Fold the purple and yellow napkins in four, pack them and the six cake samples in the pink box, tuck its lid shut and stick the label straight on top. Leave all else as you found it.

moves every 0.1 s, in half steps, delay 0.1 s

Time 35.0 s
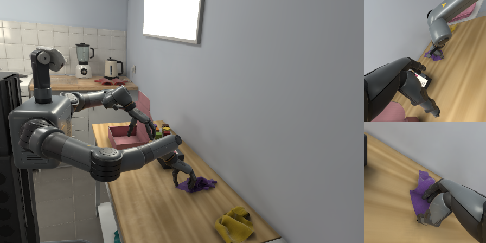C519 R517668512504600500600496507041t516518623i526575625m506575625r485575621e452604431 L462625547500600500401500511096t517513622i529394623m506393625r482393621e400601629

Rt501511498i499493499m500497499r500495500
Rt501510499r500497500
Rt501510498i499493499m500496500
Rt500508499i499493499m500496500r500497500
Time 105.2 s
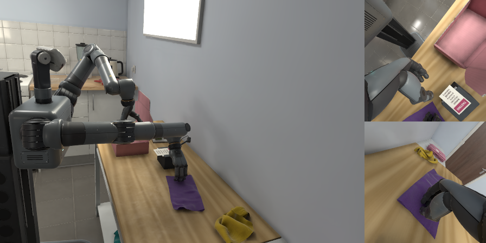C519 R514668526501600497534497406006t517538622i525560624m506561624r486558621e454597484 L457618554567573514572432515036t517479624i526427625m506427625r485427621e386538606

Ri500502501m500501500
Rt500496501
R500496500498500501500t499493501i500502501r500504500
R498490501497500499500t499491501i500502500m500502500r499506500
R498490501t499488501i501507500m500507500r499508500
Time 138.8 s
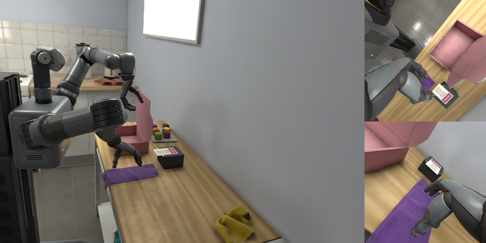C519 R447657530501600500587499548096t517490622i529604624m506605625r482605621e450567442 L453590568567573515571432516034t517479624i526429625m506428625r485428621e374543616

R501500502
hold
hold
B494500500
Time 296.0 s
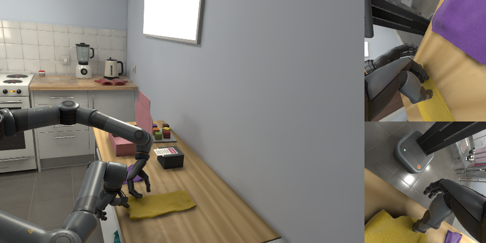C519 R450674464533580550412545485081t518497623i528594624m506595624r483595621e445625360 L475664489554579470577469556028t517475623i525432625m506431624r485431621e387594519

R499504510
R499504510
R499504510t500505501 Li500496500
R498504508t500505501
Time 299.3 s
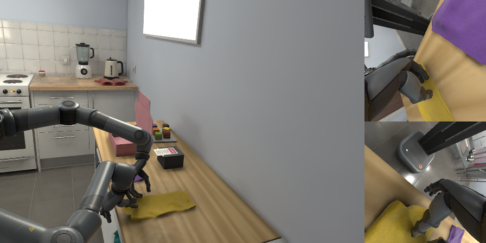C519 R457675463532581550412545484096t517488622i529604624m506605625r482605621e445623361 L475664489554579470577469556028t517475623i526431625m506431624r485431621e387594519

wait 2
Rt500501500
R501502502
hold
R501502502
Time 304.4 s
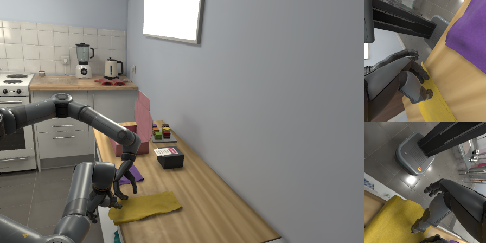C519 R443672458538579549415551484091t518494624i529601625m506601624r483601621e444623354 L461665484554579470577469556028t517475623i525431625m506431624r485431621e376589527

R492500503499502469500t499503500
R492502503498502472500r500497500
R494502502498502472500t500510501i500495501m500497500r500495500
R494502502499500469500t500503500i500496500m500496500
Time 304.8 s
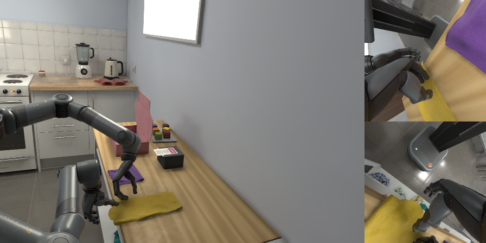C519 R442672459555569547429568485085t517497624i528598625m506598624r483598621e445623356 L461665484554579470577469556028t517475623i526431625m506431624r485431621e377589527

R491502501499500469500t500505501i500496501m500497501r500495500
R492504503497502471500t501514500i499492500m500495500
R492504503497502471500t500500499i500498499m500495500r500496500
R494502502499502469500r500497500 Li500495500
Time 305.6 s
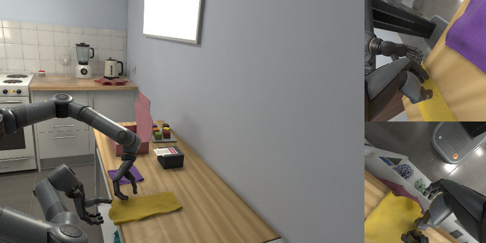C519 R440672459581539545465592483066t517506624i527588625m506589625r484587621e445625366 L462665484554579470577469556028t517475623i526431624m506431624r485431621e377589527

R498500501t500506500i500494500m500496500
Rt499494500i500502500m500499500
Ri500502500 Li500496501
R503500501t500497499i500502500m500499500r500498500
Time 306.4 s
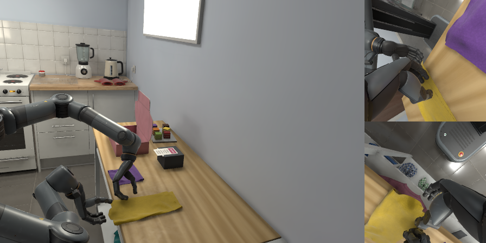C519 R442672460583535544469594483061t517508623i527585625m506585625r484585621e445625368 L461665484554579470577469556028t517475623i526431624m506431624r485431621e377589527

R518500502t500502500i500499500m500499500
R517500503t500509500i500496500m500497500r500495500 Li500496501
R508496502t500501500m500497500r500498500
R502494499t500504500m500498500r500495500
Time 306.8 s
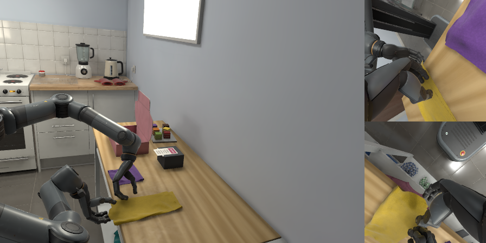C519 R446671460583535544469594483051t517514623i527581625m506582625r484581621e445624367 L461665484554579470577469556028t517475623i526431624m506431624r485431621e377589527

R499492498t501513498i499492499m500495499r500495500 Li500497501
R497492499t500504500i500495500m500495500
R497492499t500503500i500495500m500495500r500495500
R499494498t499499501i500497500m500496500r500496500 Li500496501
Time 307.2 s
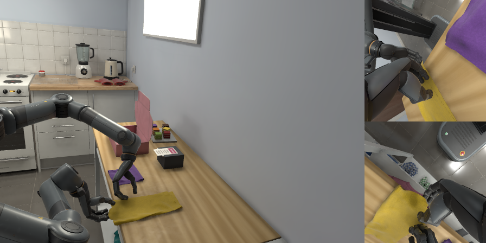C519 R445670460583535544469594483038t517522623i526575625m506577624r485576621e445623367 L461665484554579470577469556028t517475623i526431625m506431624r485431621e377589527

Rt500501500i500498500m500499500
Rt500508499i500495499m500498499
R500500500t500501500i500499500m500498500
Rt500503500i500498500r500496500 Li500496501
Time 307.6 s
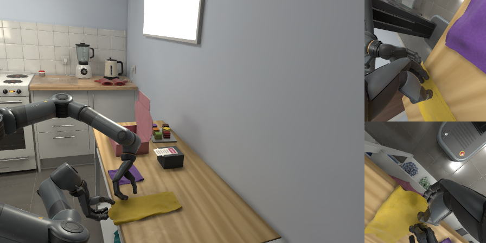C519 R445669460583535544469594483032t517524623i526571624m506574624r485572621e446623366 L461665484554579470577469556028t517475623i526431625m506431624r485431621e376589527

Rt500496501i500502501r500498500
Rt500501500i500498500m500498500r500497500
R500496500t500500501i500499500m500499500r500497500
R499492498t500507499i500496499m500498500
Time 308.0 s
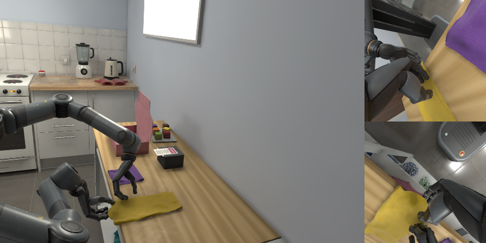C519 R445669460583535544469594483032t517524623i526571625m506572624r485570621e446623366 L461665484554579470577469556028t517475623i525431625m506431624r485431621e376589527

R501492497t500502500i500498500m500498500r500497500
R502494499t500504500i500496500m500495500r500498500
R500496500r500498500
Ri500497500m500495500
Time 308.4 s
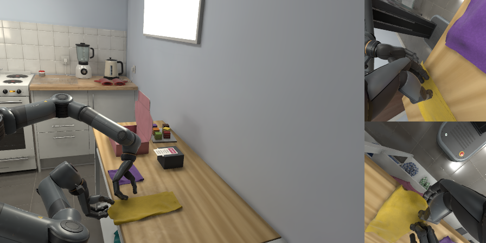C519 R445667460583535544469594483024t517528624i525567624m506569624r486566621e446622366 L461665484554579470577469556028t517475623i525431625m506431624r485431621e376589527

Rt501508498i500496499m500498499r500496500
Rt501517495i499491498m500496499r500496500
Rt500498500i500500501m500499500r500501500
Rt499494502i500502501m500500501r500502500
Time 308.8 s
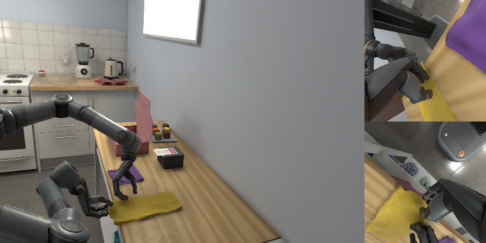C519 R445667460583535544469594483008t518538621i525561623m506565624r486562621e446622366 L461665484554579470577469556028t517475623i525431625m506431624r485431621e376589527

Rt499491503i500503501m500500501r500501500
hold
Rt500501500i500498500m500499500r500498500
R500502500i500499500m500498500
Rt500502500i500499500r500498500 Li500495500
R502502499t500503500i500499500m500499500r500495500
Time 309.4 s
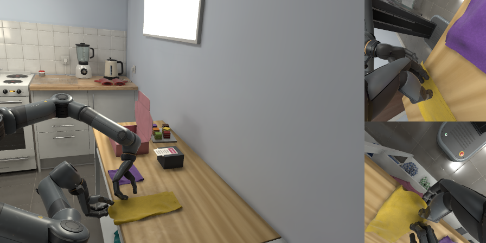C519 R445667460583535544469594483016t517531624i525563625m506564625r486563621e446622366 L461665484554579470577469556028t517475623i525431625m506431624r485431621e376589527

R502502499t501507498i500497499m500499499
Rt500501500i500499500m500499500r500498500 L501496502
R500502500t500505499i500498500m500498500r500497500 L499486506
Rt499498501i500501501m500500501r500501500 L500480507
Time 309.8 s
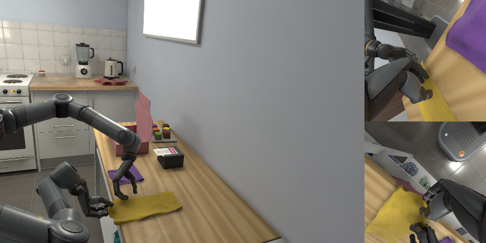C519 R445668459583535544469594483010t517535623i525561624m506562624r486559621e446622366 L461664484554579470577469556030t517475623i526428625m506431624r485431621e376589527

Rt499500500i500499500r500499500 L499478506i500503500
R499502498t500504499i500497499m500498499r500498500 L499478506i500504500
R499502498t500499500i500499500m500499500r500500499 L499478506
Rt501503499i500498499m500498499r500497500 L497474517
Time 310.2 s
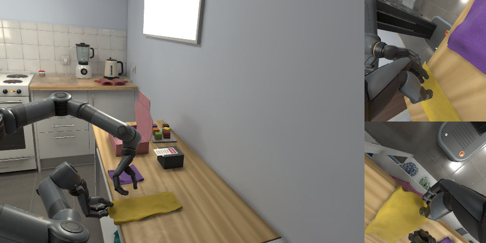C519 R445668459583535544469594483007t517537623i525559624m506561624r487557621e446622366 L461659485554579470577469556029t517476623i526430625m506431624r485431621e375587528

Rt500498501i500501501m500500501r500502500 L493468529i500501500
Rt500501500i500499500m500499500r500499500 L490466535e481482508
Rt501506498i500497499m500498499r500498500 L488466537e481482508
Rt500499500i500499500m500499500r500501500 L488466537e481486508
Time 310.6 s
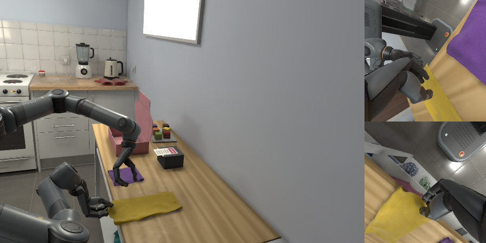C519 R445668459583535544469594483007t517536623i525559625m506560625r487557621e446622366 L459653492554579470576469556028t517476623i526431625m506431624r485431621e372585529

R500502500t500504499i500497499m500498499r500497500 L489468534e483488507
Rt501508498i500495499m500497500 L493478522
Rt501511497i499494498m500497499 L497492509
Rt501508497
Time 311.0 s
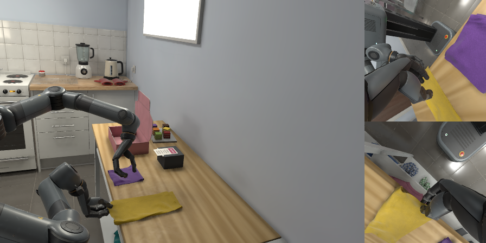C519 R445668459583535544469594483000t517541622i524556624m506557624r487554621e446623366 L457647498554579470577469557028t517476623i526431625m506431624r485431621e368582531

Rt501506498r500499500
Rt500504499i500497499r500499500
Rt500503499
R499502498
hold
Rt501505499i500496499
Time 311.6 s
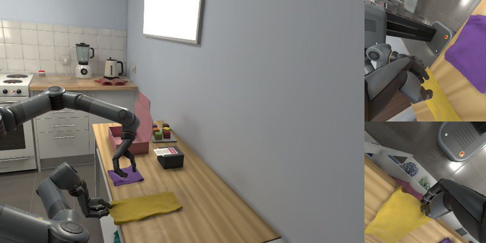C519 R445668459583535544469594483000t517541622i524557624m506557624r487553621e446623366 L457647498554579470577469556028t517476623i526431625m506431624r485431621e368582531

Rt501507498i500495499m500499500
Rt502515493i499490496m500496498
Rt504526487i499483493m500492497r500499500
R498502501
hold
Rt504526487i499482493m500493497r500499500
hold
R499500498t504527486i499482492r500499500
Rm500492497
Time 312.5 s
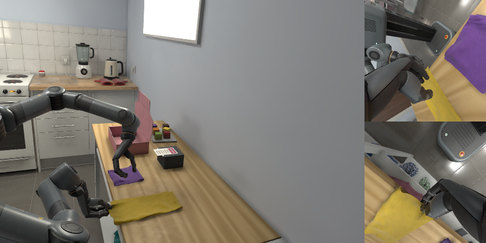C519 R444669459583535544469594483000t518542622i524556625m506555623r487551621e446623366 L457647498554579470577469556028t517476623i526431625m506431624r485431621e368582531

Rr500499500
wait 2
Ri498481492
hold
L502500499
hold
Rt504528486
L500500500
hold
Rm500492496r500499500
R503494501
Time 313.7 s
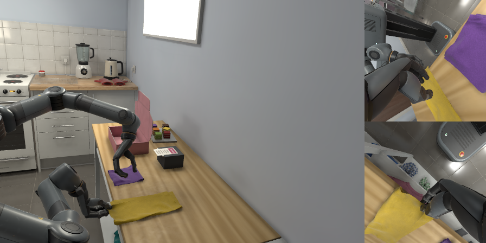C519 R444669459583535544469594483000t518543622i524556625m506554624r487551621e446623366 L458647498554579470577469556028t517476623i526431625m506431624r485431621e368582530

R504488502
R504486502
R506486501
R507484503
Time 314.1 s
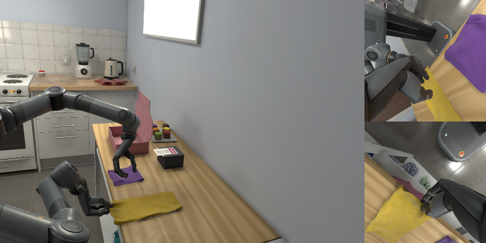C519 R445667460583535544469594483000t518543622i524557625m506554624r487550621e446622366 L458647498554579470577469556028t517476623i526431625m506431624r485431621e368582530

R505484504 L500500500
R504484502
R506484501
R505486504
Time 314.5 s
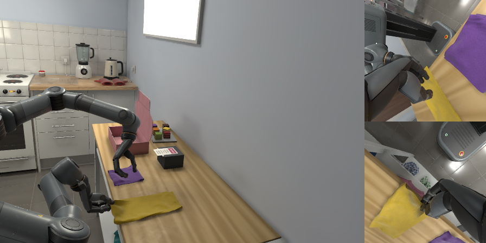C519 R446663460583535544469594483000t518543622i524557625m506554624r487550621e446620366 L458647498554579470577469556028t517476623i526431625m506431624r485431621e368582530

R506486508
R507484510
R507484510
R506484508
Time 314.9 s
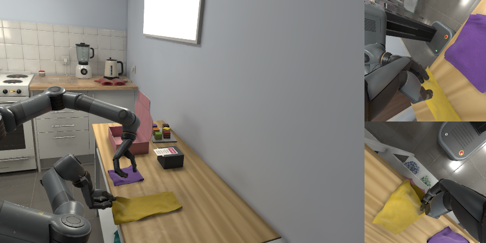C519 R448660462583535544469594483000t518543622i524557625m506554624r487550621e447619367 L458647498554579470577469556028t517476623i526431625m506431624r485431621e368582530

R507484507
R504490509
R499498513
R496500515
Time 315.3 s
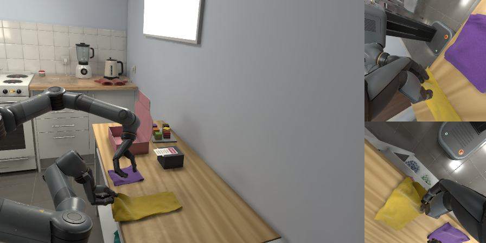C519 R449657464583535544469594483000t518543622i524557625m506554624r487550621e447617369 L458647498554579470577469556028t517476623i526431625m506431624r485431621e368582530

R496500515
R494500513
R494502513
R494502513
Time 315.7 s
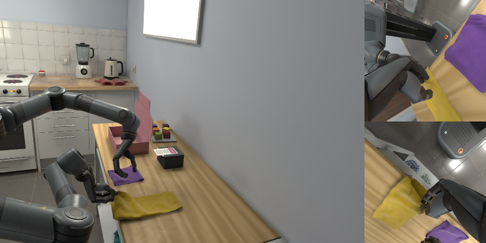C519 R448658467583535544469594483000t518543622i524557625m506554624r487550621e447618372 L458647498554579470577469556028t517476623i526431625m506431624r485431621e368582530

R497500514
R496500515
R494500513
R496500508
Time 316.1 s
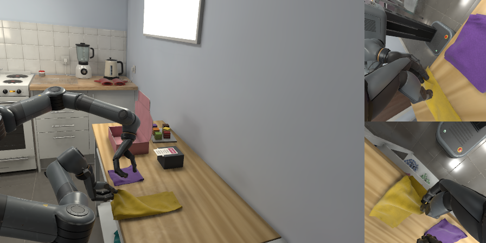C519 R447658470583535544469594483000t518543622i524557625m506554624r487550621e447618376 L458647498554579470577469556028t517476623i526431625m506431624r485431621e368582530

hold
R500500500
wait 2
R498504501
R497508502
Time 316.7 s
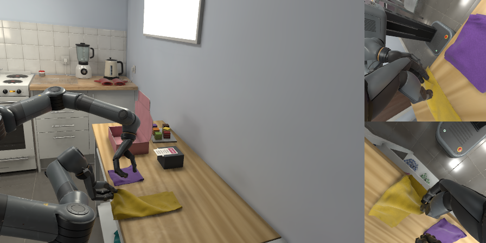C519 R447658471583535544469594483000t518543622i524557625m506554624r487550621e446618377 L458647498554579470577469556028t517476623i526431625m506431624r485431621e368582530

R497512502
R498512504
R498512504
R497512502
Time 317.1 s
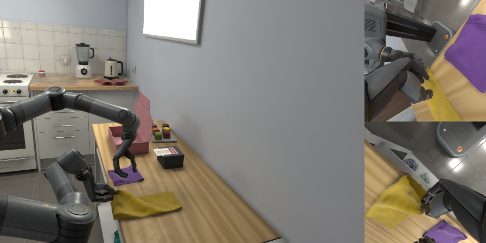C519 R446660472583535544469594483000t518543622i524557625m506554624r487550621e446619378 L458647498554579470577469556028t517476623i526431625m506431624r485431621e368582530

R496512501
R496510501
R497508499
R497508499
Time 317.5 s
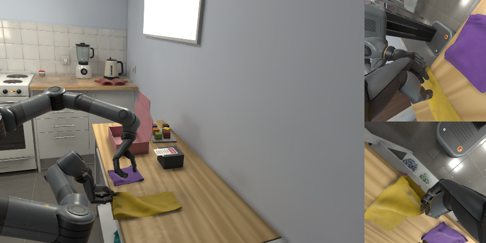C519 R446663472583535544469594483000t518543622i524557625m506554624r487550621e446620378 L458647498554579470577469556028t517476623i526431625m506431624r485431621e368582530

R496510498
R496510498
R496510498
R496510501
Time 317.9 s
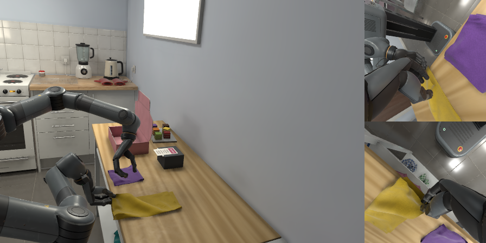C519 R445665472583535544469594483000t518543622i524557625m506554624r487550621e445621378 L458647498554579470577469556028t517476623i526431625m506431624r485431621e368582530

hold
hold
hold
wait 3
R499498498
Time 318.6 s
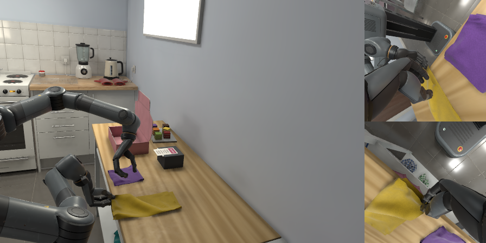C519 R444666472583535544469594483000t518543622i524557625m506554624r487550621e445622378 L458647498554579470577469556028t517476623i526431625m506431624r485431621e368582530

hold
hold
L506502487508498502500t500502500i500498500m500498500r500498500
L509504474517494503500t500503500i500497500m500497500r500497500
L512504468518492502500t500504500i500496500m500496500r500496500
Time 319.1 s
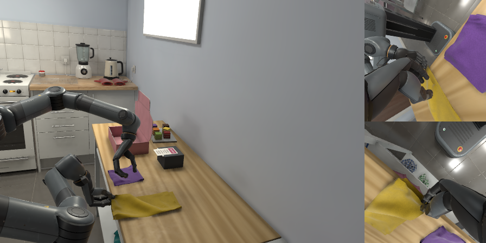C519 R444666472583535544469594483000t518543622i524557625m506554624r487550621e445622378 L458647497554580472576468556029t517476623i526431625m506431624r485430621e369582530

L513504470517492503500i500498500r500498500
R500500500 L513506470518494505500t500503500i500497500m500496500r500497500
L513506470519494504500m500498500
L512506468519492504500t500504500i500496500m500496500r500496500e527480475
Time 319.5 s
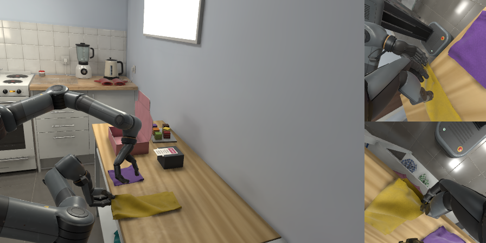C519 R444666472583535544469594483000t518543622i524557625m506554624r487550621e445622378 L461649491552584486574463556036t517480623i526427625m506427624r485427621e374579526

L512504468518492502500t500502500i500498500m500498500r500498500e528482474
L513504470518492502500t500505500i500496500m500496500r500496500e529484471
L510508472517494503500t500502500i500498500m500498500r500498500
L508512480509496503500t500504500i500496500m500496500r500496500
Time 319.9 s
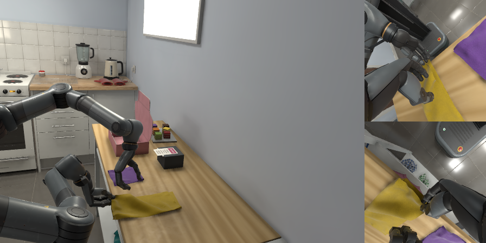C519 R444666472583535544469594483000t518543622i524557625m506554624r487550621e445622378 L464650484550586502572457554043t517483623i526424625m506423624r485423621e380576520

L507518488t500502500i500498500m500498500r500498500
L506520494t500504500i500497500m500497500r500497500
L506520494t500502500
L504520492t500503500i500497500m500497500r500497500
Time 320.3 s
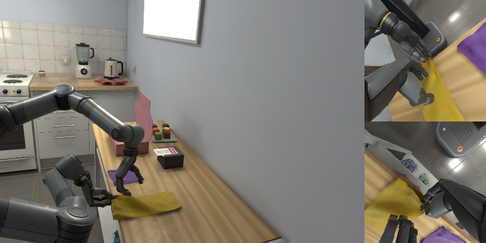C519 R444666472583535544469594483000t518543622i524557625m506554624r487550621e445622378 L466654481549587506572456553050t517486623i527420625m506420624r484420621e384577517

L504520492
L504518495
L502518499
L501518502
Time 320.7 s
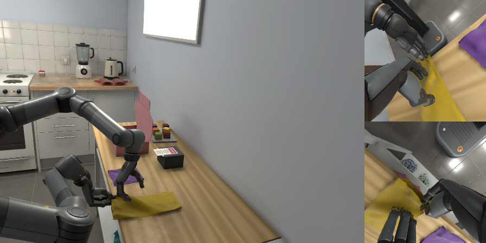C519 R444666472583535544469594483000t518543622i524557625m506554624r487550621e445622378 L467658480549587506572456553055t517489623i527418625m506417624r484417621e386579517

L504518502e506500494
L512510504502500499500e511502491
L521502506503500498500e511506491
L523500509503500498500e512506489
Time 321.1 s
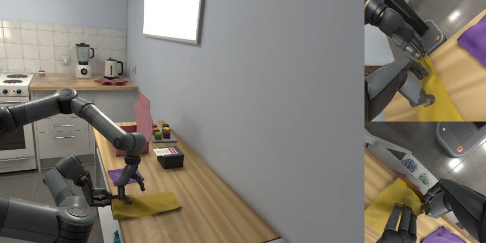C519 R444666472583535544469594483000t518543622i524557625m506554624r487550621e445622378 L468661481549587507572455553056t517489623i527418625m506417624r484417621e387580515

L523500509503498498500
L523500509503498498500
L524500508505500497500
L526498509505500497500
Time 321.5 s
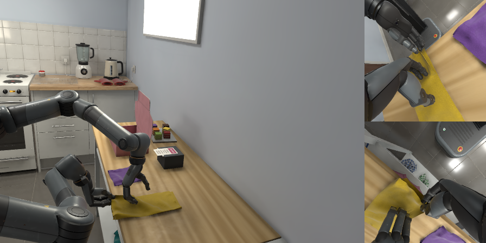C519 R444666472583535544469594483000t518543622i524557625m506554624r487550621e445621378 L473661483551586509571453553056t517489623i527417625m506417624r484417621e390582513

L523498509503498498500
L523498509503498498500
L524500508503500498500
L524500508503500498500
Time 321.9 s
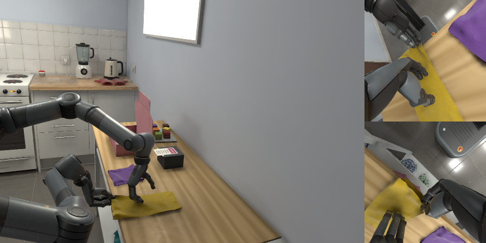C519 R444666472583535544469594483000t518543622i524557625m506554624r487550621e445621378 L479661485552585512570450552056t517489623i527417625m506417624r484417621e393583510

L522500507503498498500
L523498509503498498500
L522500507503500498500
L513500506e510500486
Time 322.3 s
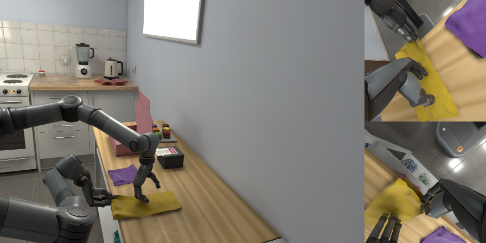C519 R444666472583535544469594483000t518543622i524557625m506554624r487550621e445621378 L484661487553584515568448551056t517489623i527417625m506417624r484417621e395585506

L504500502502500499500
hold
hold
hold
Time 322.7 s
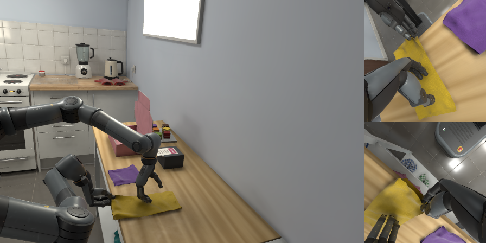C519 R444666472583535544469594483000t518543622i524557625m506554624r487550621e445622378 L486661488554583516568447550056t517489623i527417625m506417624r484417621e396585505

L501482497
L496468493
L479476480492504498500
L463492469484506498500
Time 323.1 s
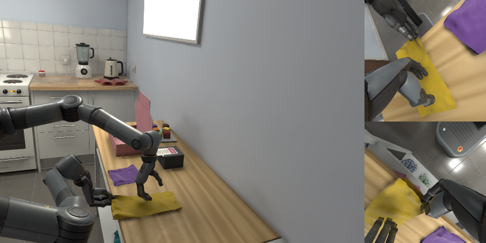C519 R444666472583535544469594483000t518543622i524557625m506554624r487550621e445621378 L486657487554583516568446550056t517489623i527417625m506417624r484417621e396584505

L456500467483508499500e470486534
L458500466483510499500
L460500464482510498500
L461504466484508498500
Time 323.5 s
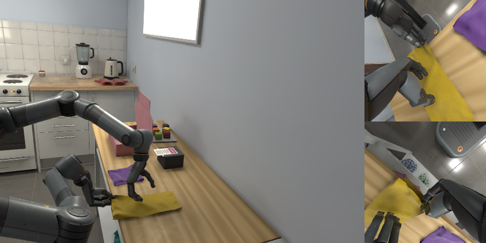C519 R444666472583535544469594483000t518543622i524557625m506554624r487550621e445621378 L477657479555583502570452552056t517489623i527417625m506417624r484417621e390581513

L474508479490504499500
L487514492
L496518498
L499518498
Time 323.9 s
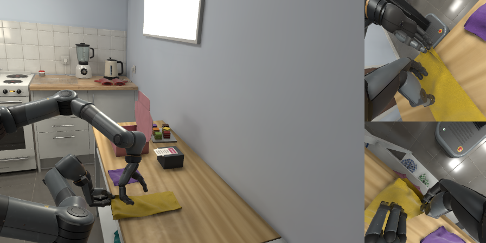C519 R444666472583535544469594483000t518543622i524557625m506554624r487550621e445621378 L471659474556583494572455553056t517489623i527417625m506417624r484417621e386582517

L499514498
L499510498
L500510500
L500510500
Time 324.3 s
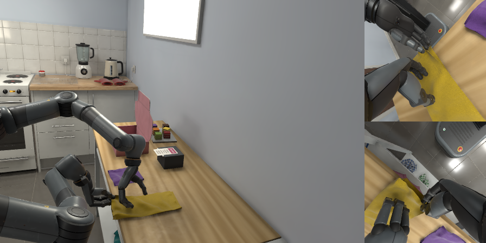C519 R444666472583535544469594483000t518543622i524557625m506554624r487550621e445621378 L471662474556583494572455553056t517489623i527417625m506417624r484417621e387584517

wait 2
Li500498500
hold
Li500497500
Rt502520491i499485494m500495498r500502500
R501498502t500506498i500494498m500499500r500505500
Rt499495501i500500499m500502501r499507500
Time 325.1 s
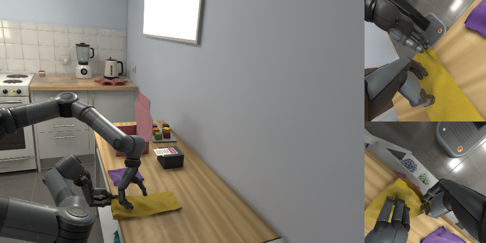C519 R444666472583535544469594483000t518543622i524557625m506554624r487550621e445621378 L471663474556583494572455553055t517489623i527419625m506417624r484417621e387584517

Rt499494501m500503500 Li500496499
Rt499493501m500503500r500504500
Rt500494500i500503500m500503500r500503500
Rt500497500r500503500 Li500496500
